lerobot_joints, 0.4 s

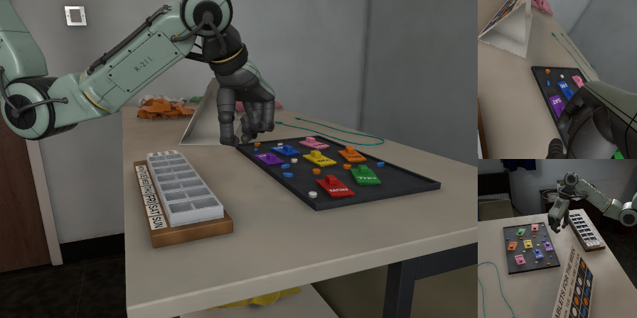R joints 25 21 101 33 -106 -55, 588 -119 63, -5 -3 -100, 73 69 -6, 9, tips 22 36 129, 24 76 130, 8 52 89, -13 48 79. Torso joints 623. Base. Camera 448 -745 230, 20 94 -29, 98 -22 -3
{"j1.pos": 25.4, "j2.pos": 20.7, "j3.pos": 101.3, "j4.pos": 32.8, "j5.pos": -105.9, "j6.pos": -54.8, "grip.pos": 8, "thumb_x.pos": 21.9, "thumb_y.pos": 35.9, "thumb_z.pos": 129.0, "index_x.pos": 23.6, "index_y.pos": 76.1, "index_z.pos": 130.4, "middle_x.pos": 8.1, "middle_y.pos": 52.4, "middle_z.pos": 89.4, "ring_x.pos": -13.3, "ring_y.pos": 48.2, "ring_z.pos": 79.4, "t1.pos": 622.7, "forward.pos": 0.0, "left.pos": 0.0, "turn_left.pos": 0.0}

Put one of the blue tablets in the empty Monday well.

{"j1.pos": 25.1, "j2.pos": 33.1, "j3.pos": 79.8, "j4.pos": 33.9, "j5.pos": -106.3, "j6.pos": -72.8, "grip.pos": 8, "thumb_x.pos": 22.0, "thumb_y.pos": 36.0, "thumb_z.pos": 129.0, "index_x.pos": 23.6, "index_y.pos": 76.0, "index_z.pos": 130.3, "middle_x.pos": 8.1, "middle_y.pos": 52.0, "middle_z.pos": 89.2, "ring_x.pos": -13.3, "ring_y.pos": 48.8, "ring_z.pos": 78.5, "t1.pos": 622.7, "forward.pos": 0.0, "left.pos": 0.0, "turn_left.pos": 0.0}
